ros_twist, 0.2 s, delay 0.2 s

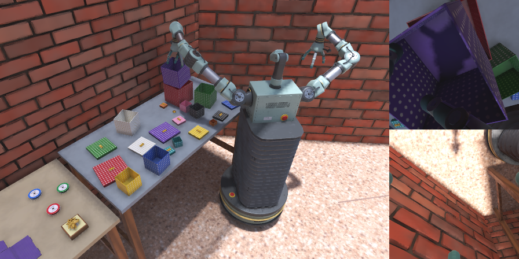R 401 -423 1124, 0 1 -100, 0 100 1, 142, tips 0 -82 147, 71 41 147, -71 41 147. L 463 563 1144, 0 1 -100, 80 -60 0, 103, tips 0 -34 130, 63 -36 150, -63 -36 150. Base. Camera -1246 590 1936, 76 -6 -64, -9 -100 -1

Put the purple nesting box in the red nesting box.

right_twist: {linear: {x: 0.009, y: 0.000, z: -0.003}, angular: {x: 0.00, y: 0.00, z: 0.00}}
right_gripper: {position: 0.142}
right_thumb: {thumb_x: 0.000, thumb_y: 0.000, thumb_z: 0.000}
right_index: {index_x: 0.000, index_y: 0.000, index_z: 0.000}
right_middle: {middle_x: 0.000, middle_y: 0.000, middle_z: 0.000}
left_twist: {linear: {x: 0.008, y: -0.001, z: -0.004}, angular: {x: 0.00, y: 0.00, z: 0.00}}
left_gripper: {position: 0.125}
left_thumb: {thumb_x: 0.000, thumb_y: 0.000, thumb_z: 0.000}
left_index: {index_x: 0.000, index_y: 0.000, index_z: 0.000}
left_middle: {middle_x: 0.000, middle_y: 0.000, middle_z: 0.000}
cmd_vel: {linear: {x: -0.002, y: 0.002}, angular: {z: 0.00}}
